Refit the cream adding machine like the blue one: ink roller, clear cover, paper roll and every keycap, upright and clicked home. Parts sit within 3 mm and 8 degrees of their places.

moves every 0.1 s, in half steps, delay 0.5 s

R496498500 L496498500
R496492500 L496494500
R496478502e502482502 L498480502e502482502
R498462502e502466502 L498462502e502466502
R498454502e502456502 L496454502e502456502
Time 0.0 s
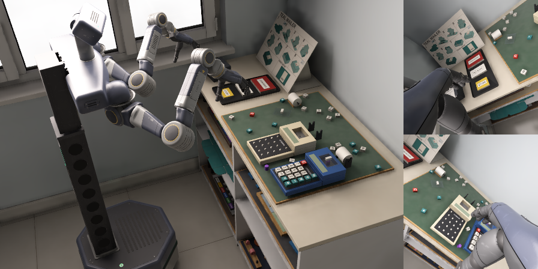C538 R510764644500600500591500541096t515488623i521606624m504606625r487607622l472604602e460758576 L463773741500600500409500459096t515512623i521394624m504394625r487393622l472396602e418764674

R496456500e502458502 L496458500e500460502
R496464500e500464498 L496466500e498464498
R496482502 L498482502
hold
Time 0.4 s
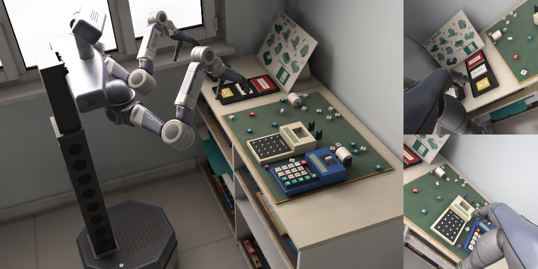C538 R510762644500600500591500541096t515488623i521606624m504606625r487607622l472604602e460757576 L463771741500600500409500459096t515512623i521394624m504394625r487393622l472396602e418762674

R498500500
hold
hold
hold
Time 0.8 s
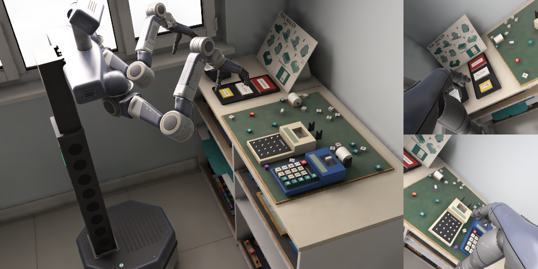C538 R510752644500600500591500541096t515488623i521606624m504606625r487607622l472604602e460748576 L463762741500600500409500459096t515512623i521394624m504394625r487393622l472396602e418753674

B501500497
L496498500 B504501490
B509501481
B513502472
B516502464
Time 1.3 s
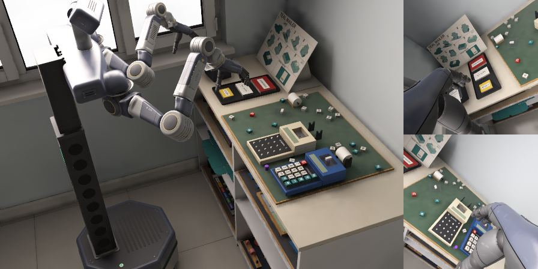C538 R510753644500600500591500541096t515488623i521606624m504606625r487607622l472604602e460747576 L464762742500600500409500459096t515512623i521394624m504394625r487393622l472396602e418752674

B519503457
B523503450
B526503443
B528503437
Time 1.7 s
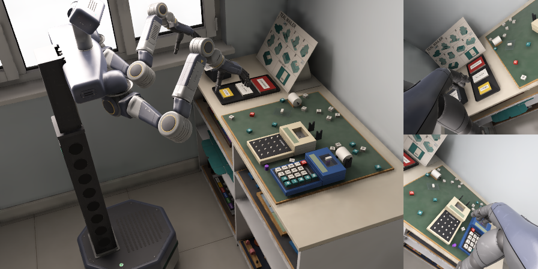C538 R510752642500600500592500539096t515488623i521606624m504606625r487607622l472604602e459747574 L465762740500600500408500461096t515512623i521394624m504394625r487393622l472396602e420752673

B530503432
B532503427
B534503424
B535503421
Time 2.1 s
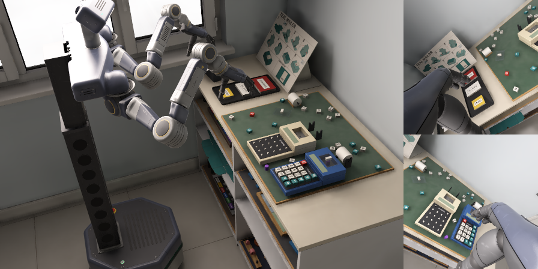C538 R514753629500600500596500529096t515488623i521606624m504606625r487607622l472604602e454747567 L480762732500600500404500471096t515512623i521394624m504394625r487393622l472396602e428752670

B536503419
B536504418
B537504418
B536503419
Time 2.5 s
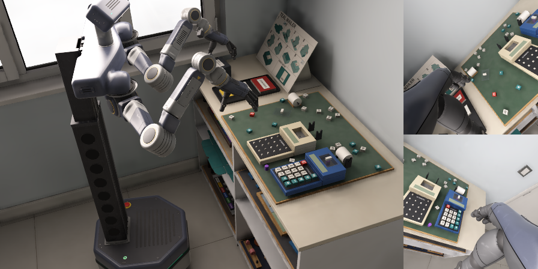C538 R515753602500600500600500506096t515488623i521606624m504606625r487607622l472604602e443747556 L505762710500600500400500494096t515512623i521394624m504394625r487393622l472396602e439752663

B535503421
R498498502 B534503424
B532504428
B530503432
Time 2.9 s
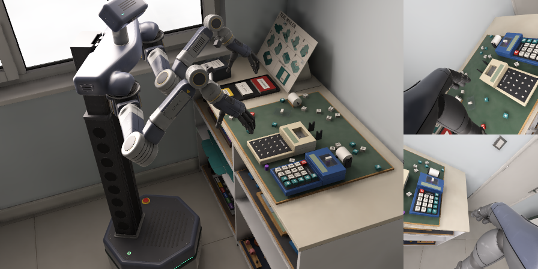C538 R510753578500600500599500485096t515488623i521606624m504606625r487607622l472604602e428747547 L524762685500600500401500515096t515512623i521394624m504394625r487393622l472396602e450752651

B528503437
B526503443
B522503450
B519502457
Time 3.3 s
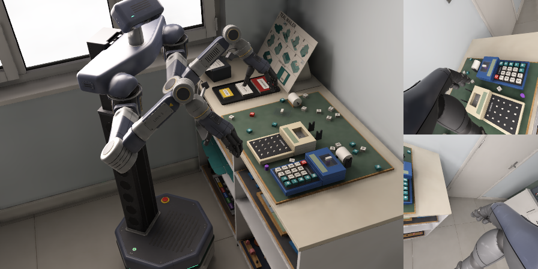C538 R497753549500600500591500459096t515488623i521606624m504606625r487607622l472604602e412747542 L540762648500600501409500541096t515512623i521394624m504394625r487393622l472396602e459752638

B516502465
B512502473
B508501481
B504501489
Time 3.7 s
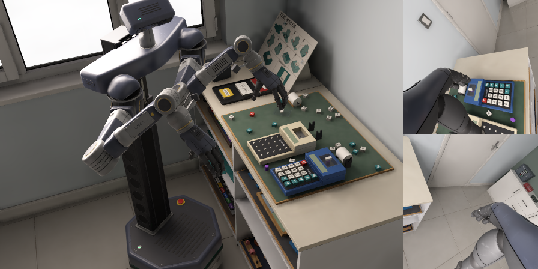C538 R483753531500600500581500442096t515488623i521606624m504606625r487607622l472604602e399747541 L544762620500600501419500558096t515512623i521394624m504394625r487393622l472396602e463752625

hold
hold
hold
hold
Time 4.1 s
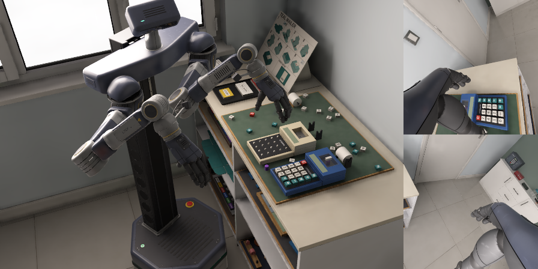C538 R475753523500600500575500434096t515488623i521606624m504606625r487607622l472604602e391747541 L544762605500600501425500566096t515512623i521394624m504394625r487393622l472396602e464752618

hold
hold
Li498500500m500512501r500507501l500501501
Li496500500m500543488r500533498l502518507
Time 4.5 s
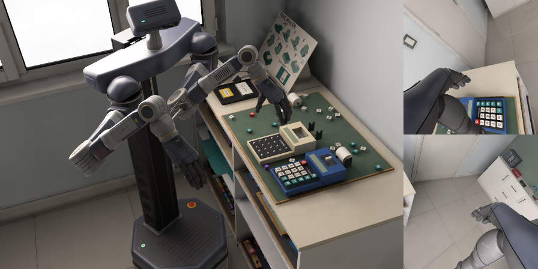C538 R472752521500600500573500432096t515488623i521606624m504606625r487607622l472604602e389747541 L544762602500600500427500568096t515512623i521394624m504394625r487393622l472396602e464752617

Li495500500m501559464r501561474l505549500
Lm502545454r502555453l507563474
Li498500500m502520465r500531451l504544454
Lr501508469l501516460
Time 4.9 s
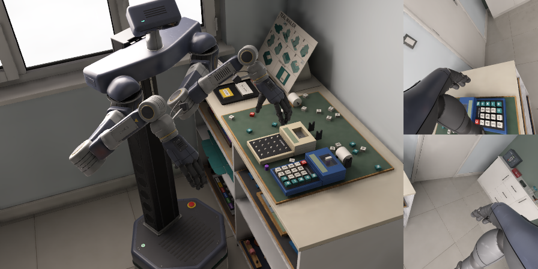C538 R472753521500600500573500432096t515488623i521606624m504606625r487607622l472604602e390747541 L544762602500600500427500568096t515512623i521394624m504394625r487393622l472396602e464752617

Lm501502493l500501481
Lm500501495r501500496l501500494
R498498506 L500500504t500493501i500507501r500500498l501500496
R492498508 L500506506500502500500t500488501i500511501
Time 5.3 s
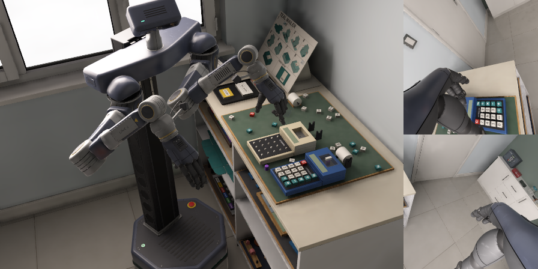C538 R472753521500600500573500432096t515488623i521606624m504606625r487607622l472604602e390747541 L544762602500600500427500568073t515512623i516395624m505452593r489452598l477445602e464752617

R479498515 L500516508500508500500t500487501i500512501
R457498528 L498528510500512500500t500487500i500513500
R434500543e443512522 L499540514498518500500t500487500i500514500
R412504554e412504542 L499550518498526500500t500487500i500513500
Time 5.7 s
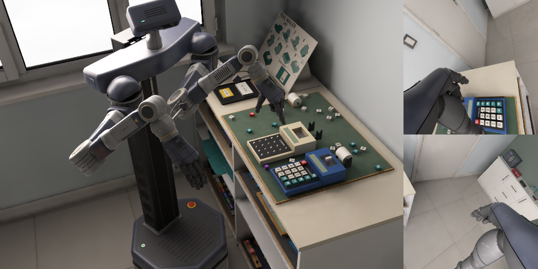C538 R472753521500600500573500432096t515488623i521606624m504606625r487607622l472604602e390747541 L544762602500600500427500568072t515512623i516395624m506457576r490460567l478461562e464752617

R403514562e414528550 L499558522500530500500t500487500i500513500e508510500
R399530566 L501564524500534500500t500489500i500512500e514520497
R399548564 L501570524500538500500t500491500i500505500e524526497
R399560562 L503570524500540500500t500493500i500504500e532530497
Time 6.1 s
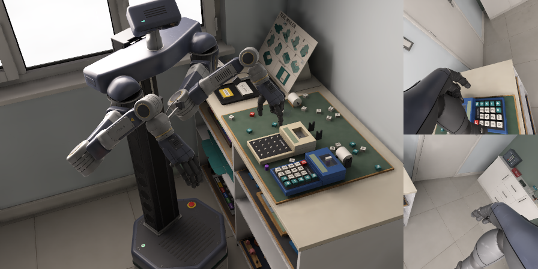C538 R467753524500600500573500432096t515488623i521606624m504606625r487607622l472604602e386749543 L544765602500600501430500572050t515498624i516409625m506457574r490460566l479461559e464754617

R406562558500498500500 L501568524498540500500t500498500i499503500e530524497
R420558550 L501570526498538500500t500501500i499500500e530512497
R442544539 L501570526500538500500t500493499i500508499m500500499r500500499e526488493
R469524523 L501570524500540500500t500498500i500501500m500499500r500499500e534476493
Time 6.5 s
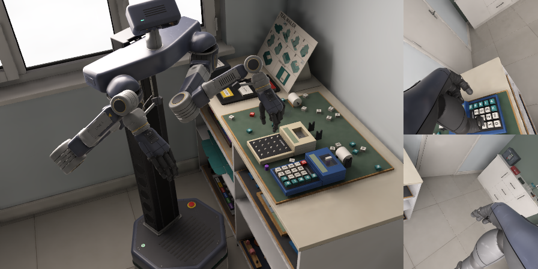C538 R447756536500600499573499432096t515488623i521606624m504606625r487607622l472604602e368755553 L544778606500600500448500585026t515483624i516426625m506457574r490460566l479461559e466757617

R486510511 L501570524500540500500t500492499i501508499m500500499r500500499e536478492
L501568524500540500500t500502500i500498500m500500501r500500501e542484494
L501568524500540500500e546488496
L501568524500540498500e546490498
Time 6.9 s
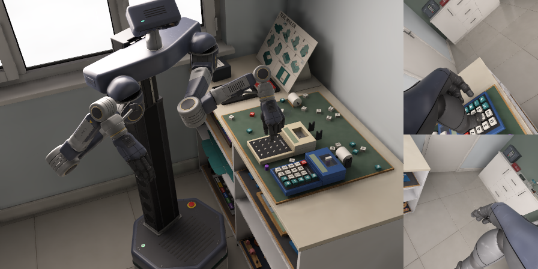C538 R427769548501600499573499432096t515488623i521606624m504606625r487607622l472604602e355776572 L544793611500600500475500597019t515478624i515429625m506457574r490460566l479461559e472762616

L501570524500540498500e546496500
R500500504 L499570526500540500500e546514504
L501566524500538500500e538536508
L501562522500534500500e528546511
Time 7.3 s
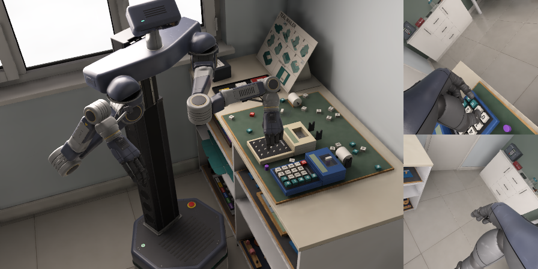C538 R422773550500600500574500432096t515488623i521606624m504606625r487607622l472604602e354781578 L544809616500600500505500600011t515472624i516434625m506457573r490460566l479461559e480758615

L499556518500528500500e521544511
L499548514500522500500e514536509
L501536512498516500500
L500522508498510500500
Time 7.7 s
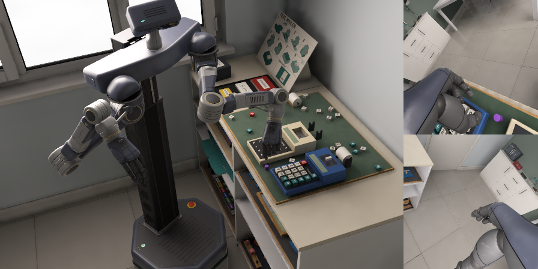C538 R422773550500600500574500432096t515488623i521606624m504606625r487607622l472604602e354781578 L544823620500600500531500595017t515476624i515431625m506457574r490460566l479461559e491758615

L500510506
hold
hold
hold
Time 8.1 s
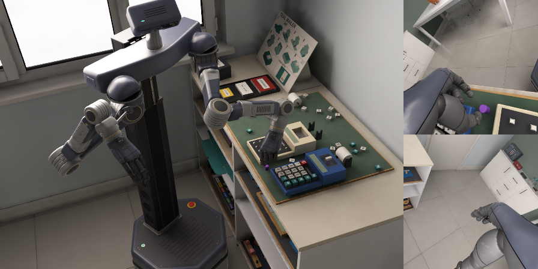C538 R422773550500600500574500432096t515488623i521606624m504606625r487607622l472604602e354781578 L544837624499600500554500584017t515476624i515431625m506457574r490460567l479461559e496767617

hold
hold
R500498506 L500498504
hold
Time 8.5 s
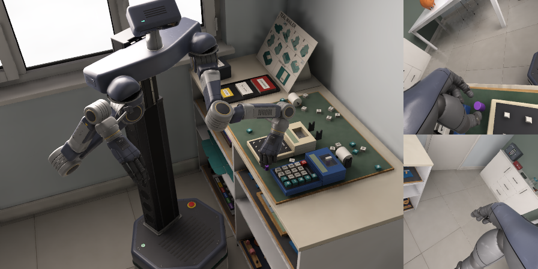C538 R422773550500600500574500432096t515488623i521606624m504606625r487607622l472604602e354781578 L544840625499600500558501581017t515476624i515431625m506457574r490460567l479461559e497770618

R498498504
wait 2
R500498504 L500506502
L500514502
L500516504
L500516504
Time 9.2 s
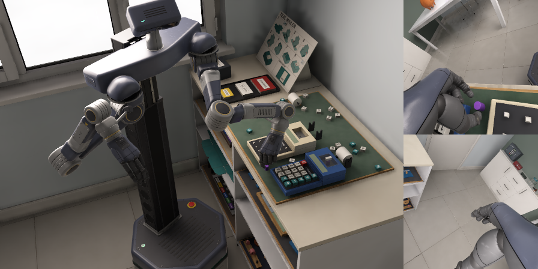C538 R422773551500600500574500432096t515488623i521606624m504606625r487607622l472604602e354781578 L544840625499600500558501581017t515476624i515431625m506457574r490460567l479461559e497770618

L500514504
L500510502
L500504502
hold
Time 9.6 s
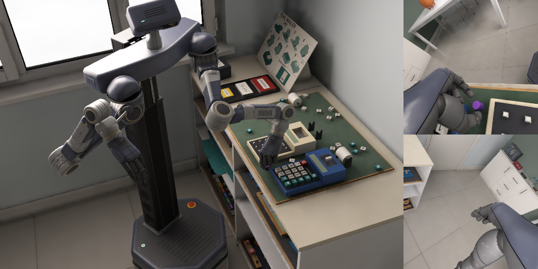C538 R422773551500600500574500432096t515488623i521606624m504606625r487607622l472604602e354781578 L544842625499600500558501581017t515476624i515431625m506457574r490460567l479461559e497771618

hold
Lt500496500i500503500
L500500502
Lt500496500i500503500
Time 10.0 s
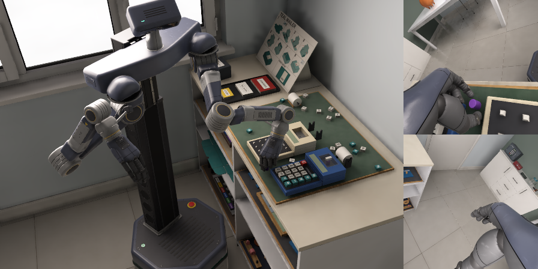C538 R422773551500600500574500432096t515488623i521606624m504606625r487607622l472604602e354781578 L544845625499600500558501581017t515476624i515431625m506457574r490460567l479461559e497772619

Lt500497500i500503500
Lt500497500i500503500
Lt500497500i500503500
Lt500497500i500504500
Lt500497500
Lt500497500i500504500
Lt500501500i499500500
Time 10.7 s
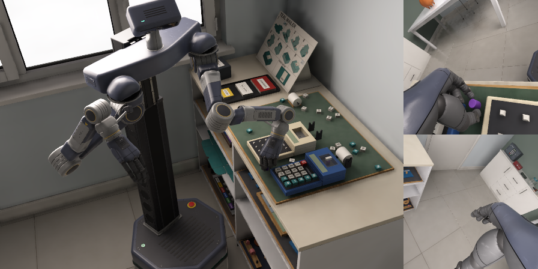C538 R422773551500600500574500432096t515488623i521606624m504606625r487607622l472604602e354781578 L544845625499600500558501581009t515470624i516435625m506457574r490460567l479461559e498772619

Lt500495498i500506498m500500499r500500499
Lt501488496i502512496m500500497r500500497l501500497
Lt502484495i503516495
Lt501485495m500500497r500500497
Lt501485495m500500497r500500497l501500497
Lm500500497r500500497
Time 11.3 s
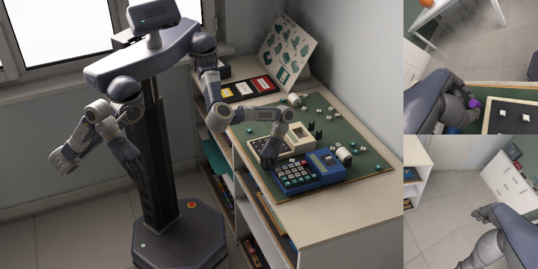C538 R422773551500600500574500432096t515488623i521606624m504606625r487607622l472604602e354781578 L544845625499600500558501581005t515468624i515438626m506457574r490460567l479461559e497772619

Lt502485495i502515494m500500497r500500497
Lm500500497r500500497l500500498
hold
Lm500500497r500499497l500499498
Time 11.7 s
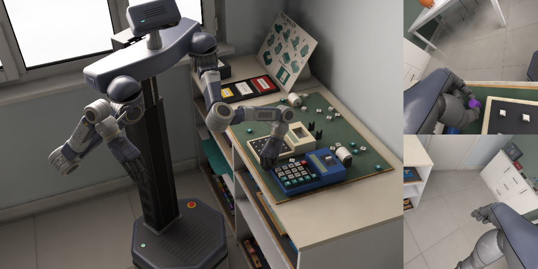C538 R422773551500600500574500432096t515488623i521606624m504606625r487607622l472604602e354781578 L545845625499600500558501581003t515467624i516440625m506457571r490460563l479461557e498772619

hold
Li502514495m500500497l500499499
L500496502
L500486504t503484495m500499498r499499499l500499499
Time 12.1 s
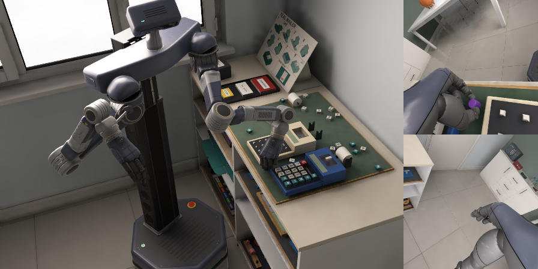C538 R422773551500600500574500432096t515488623i521606624m504606625r487607622l472604602e354781578 L544845625499600500558501581003t515467624i516440625m506456567r490460560l479461554e497772619

L504468508500498500500
L515448517500492500500e512472493
L531436533500480500500t503485495r500498499l500499500e532456495
L550430552500468500500e562424499
L565436567500458500500e583416510
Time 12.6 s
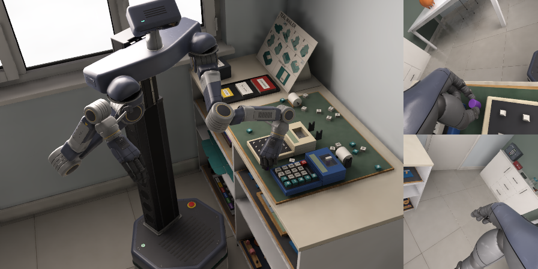C538 R422773551500600500574500432096t515488623i521606624m504606625r487607622l472604602e354781578 L545844625499600500558501581003t515467624i517440625m507456564r490460557l479460552e497772619

L573450577500452500500e587438524
L578468583502450500500e588452536
L580486583502450500500e586466544
L580500581500450500500e580486551
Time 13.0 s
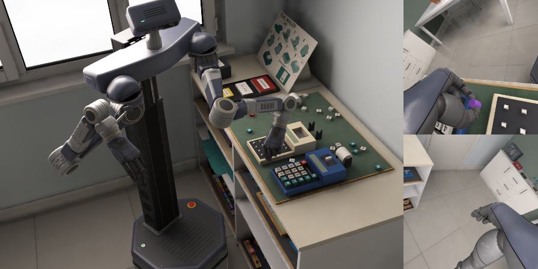C538 R422773551500600500574500432096t515488623i521606624m504606625r487607622l472604602e354781578 L549833630500600500549500587004t516466624i517440625m507455563r490458556l478458551e501767618

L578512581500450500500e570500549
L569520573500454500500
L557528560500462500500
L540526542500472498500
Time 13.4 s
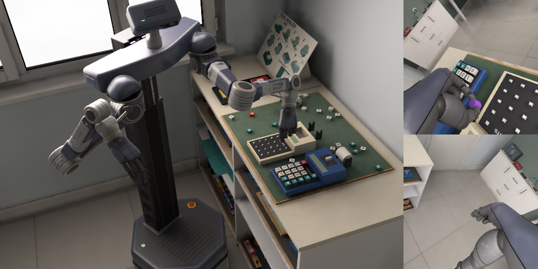C538 R422773551500600500574500432096t515488623i521606624m504606625r487607622l472604602e354781579 L563824644500600500520500598004t516466624i517440625m507455563r490457556l478458551e519752623

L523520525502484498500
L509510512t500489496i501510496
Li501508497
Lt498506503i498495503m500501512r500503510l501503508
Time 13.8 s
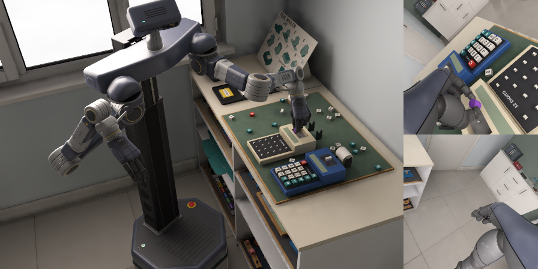C538 R422773551500600500574500432096t515488623i521606624m504606625r487607622l472604602e354781578 L582827663499600500479500598004t516466624i517440625m507455563r490457556l478458551e535751634

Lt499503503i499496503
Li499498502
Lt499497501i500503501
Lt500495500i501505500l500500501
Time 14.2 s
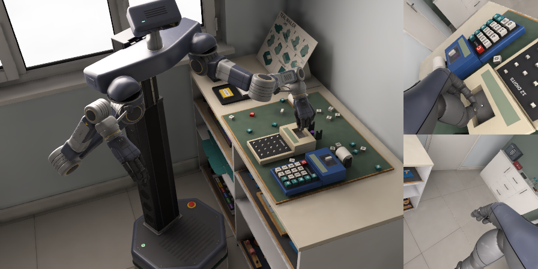C538 R422773551500600500574500432096t515488623i521606624m504606625r487607622l472604602e354781578 L586830667499600500469500595000t517458621i517448623m507455563r490457556l478458551e539754638

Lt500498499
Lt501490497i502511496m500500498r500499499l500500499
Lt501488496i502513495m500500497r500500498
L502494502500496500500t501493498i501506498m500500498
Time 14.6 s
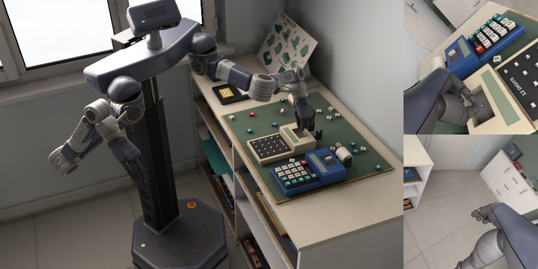C538 R422773551500600500574500432096t515488623i521606624m504606625r487607622l472604602e354781578 L586830667500600500469500595000t515462624i516444626m507457574r490460566l479461559e539754638

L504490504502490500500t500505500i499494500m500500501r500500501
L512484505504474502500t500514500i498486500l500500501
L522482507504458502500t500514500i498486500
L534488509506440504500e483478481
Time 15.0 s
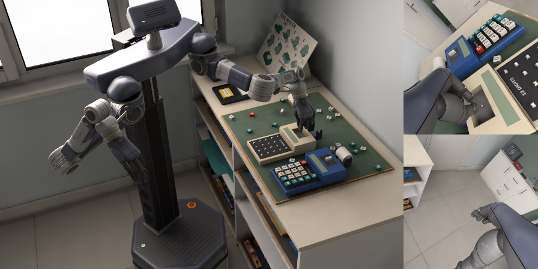C538 R422773551500600500574500432096t515488623i521606624m504606625r487607622l472604602e354781578 L586830667500600500470500595000t515459624i517448626m507456574r490460566l479461559e539754638

L540494510508428506500t500504500e477480479
L542498510508422508500i500499500e473486475
L545500512506420510500e477490481
L545502512506422510500e483494487
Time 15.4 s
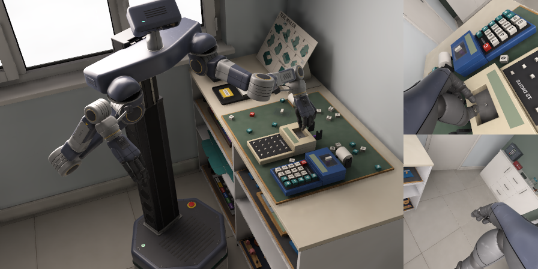C538 R422773551500600500574500432096t515488623i521606624m504606625r487607622l472604602e354781578 L588828668499600502456497590002t515466624i516441625m507456574r490460566l478461559e538753637

L543506512504424510500
L539512512502434508500
L530520511502448506500
L518520507502466504500
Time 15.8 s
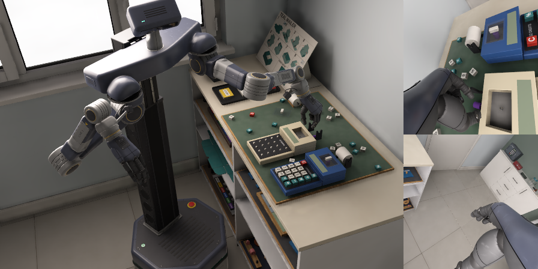C538 R422773551500600500574500432096t515488623i521606624m504606625r487607622l472604602e354781578 L597827670491599505417490554013t515473624i515434626m507456574r490460566l478461559e534749633

L506518506500482502500
L498524502e502508502
L492532502
L492532502
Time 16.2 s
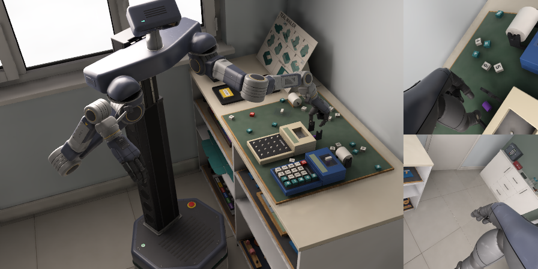C538 R422773551500600500574500432096t515488623i521606624m504606625r487607622l472604602e354781578 L605829672482598501402482505013t515473624i515434626m507456574r490460566l478461559e532749631

L494530500
L496524500
L494516500
L496508502
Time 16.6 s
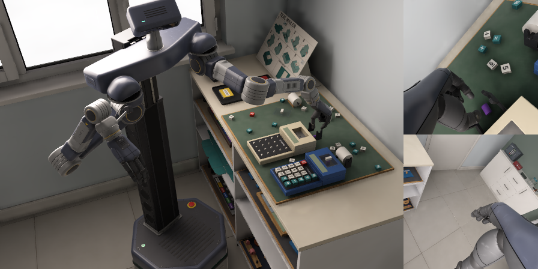C538 R422773551500600500574500432096t515488623i521606624m504606625r487607622l472604602e354781578 L607834672481598499402481493013t515473624i515434626m507456574r490460566l478461559e533753632

L498502502
hold
hold
L496508500506500500500
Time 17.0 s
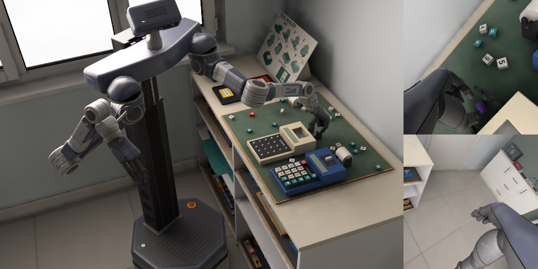C538 R422773551500600500574500432096t515488623i521606624m504606625r487607622l472604602e354781578 L606840672481598499402481494013t515473624i515434626m507456574r490460566l478461559e532756632

L494516498510502500500
L494520498508502502500
L494518500e496506498
L494520500
L494520500l501500502
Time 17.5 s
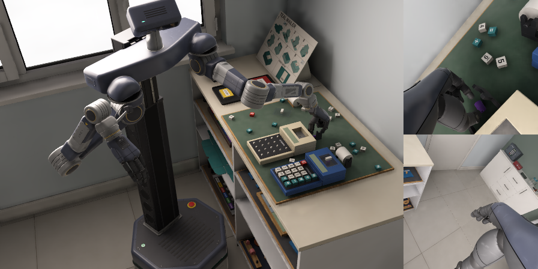C538 R422773551500600500574500432096t515488623i521606624m504606625r487607622l472604602e354781578 L605841672481598499402481494013t515473624i515434626m507456574r490460566l478461559e532757632

hold
Lt500499500l501500501
hold
hold
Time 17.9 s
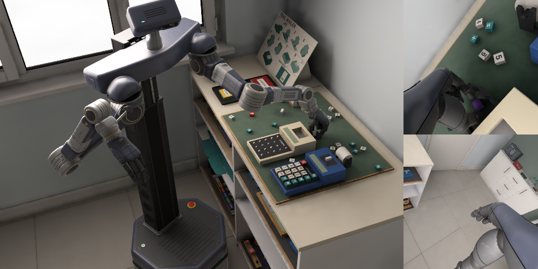C538 R422773551500600500574500432096t515488623i521606624m504606625r487607622l472604602e354781578 L605843672481598505402481493013t515473624i515434626m507456574r490460566l478461558e530759631

L502504502
L506502502
L510502504500500496500
L510504504500500492500
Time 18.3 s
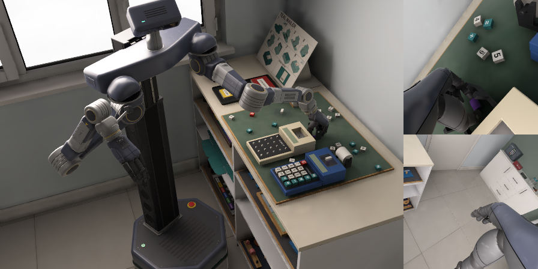C538 R422773551500600500574500432096t515488623i521606624m504606625r487607622l472604602e354781578 L605845672481598504402481494012t515473624i515434626m507456574r490460566l479461560e531760631

L508504504500500490500i499497500
L506502502500502492500i499495500
L504502502500502494500i499495501
Li499495501
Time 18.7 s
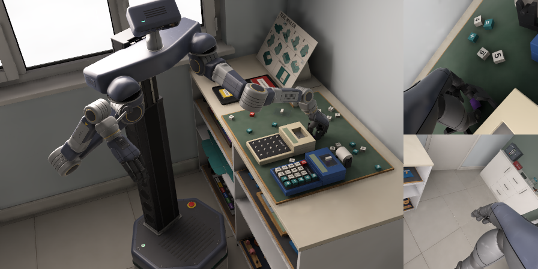C538 R422773551500600500574500432096t515488623i521606624m504606625r487607622l472604602e354781578 L605846672480598504402481493011t515472624i515436625m507456574r490460566l479461560e531760631

hold
hold
hold
Li499495501
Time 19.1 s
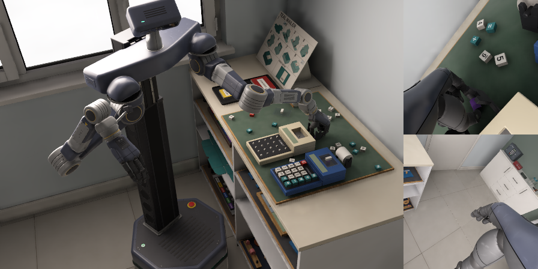C538 R422773551500600500574500432096t515488623i521606624m504606625r487607622l472604602e354781578 L607846673486599504401486494011t515472624i515437625m507456574r490460566l479461560e530762631

Lt500495500i500501501
Li500502501
L500500502t500495500i500503500
L498500502t500497499
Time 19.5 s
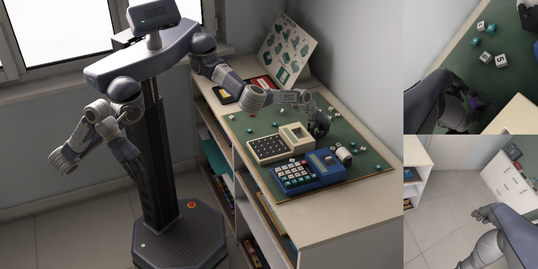C538 R422773551500600500574500432096t515488623i521606624m504606625r487607622l472604602e354781578 L607846672488599505401488494011t515472624i515435625m507456574r490460566l479461560e530762631

Lt501492497i501508497m500500498r500500498l500500498
Lt501487496i502513496m500500497r500500497
Lt501486496i502514495m500500497l501500497
L500494502i502513496m500500497r500500497
L502490502t502487496m500500497r500500497l501499497
